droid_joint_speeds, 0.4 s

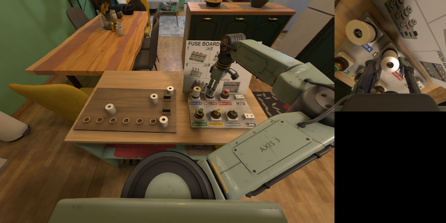R joints 72 109 -95 88 -71 86 147, 723 -253 90, 0 0 -100, 74 -67 0, 41. Torso joints 597. Base. Head 1 53. Camera 230 1 538, 60 1 -80, 1 -100 0

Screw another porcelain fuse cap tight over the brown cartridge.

[0.01, -0.06, 0.06, 0.00, -0.06, 0.05, -0.74, 0.53, 0.000, 0.000, 0.000, 0.000, 0.00, 0.00]
